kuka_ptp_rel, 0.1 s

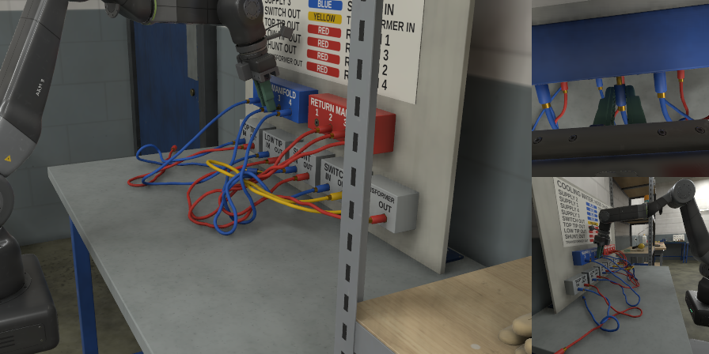R joints -16 37 57 -5 69 18, 698 96 214, 30 0 -95, -2 -100 0, 13. Torso joints 366. Base. Camera 60 -1128 498, 44 84 -31, 89 -46 1

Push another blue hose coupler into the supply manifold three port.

PTP_REL {A1 -0.09, A2 0.05, A3 0.11, A4 -0.04, A5 -0.15, A6 0.11}
GRIP(0.3)
